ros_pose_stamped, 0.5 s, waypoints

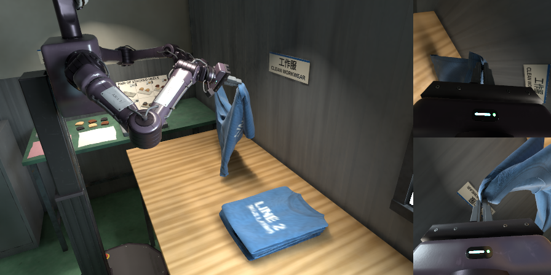R 631 -216 519, 93 2 -37, -31 57 -76, 3. L 703 199 438, 82 -1 -57, 51 -44 74, 5. Base. Camera 98 -1240 842, 31 84 -44, 92 -38 -6
right_pose: {position: {x: 0.6313, y: -0.2160, z: 0.5190}, orientation: {x: -0.389, y: 0.730, z: -0.252, w: 0.502}}
right_gripper: {position: 0.0033}
left_pose: {position: {x: 0.7028, y: 0.1991, z: 0.4385}, orientation: {x: 0.754, y: 0.466, z: 0.391, w: 0.249}}
left_gripper: {position: 0.0051}
base: {forward: 0.0000, left: 0.0000, turn_left: 0.000}

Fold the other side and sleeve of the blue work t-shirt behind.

right_pose: {position: {x: 0.6667, y: -0.2266, z: 0.5216}, orientation: {x: -0.518, y: 0.653, z: -0.336, w: 0.439}}
right_gripper: {position: 0.0012}
left_pose: {position: {x: 0.7010, y: 0.2668, z: 0.4855}, orientation: {x: 0.659, y: 0.548, z: 0.394, w: 0.331}}
left_gripper: {position: 0.0032}
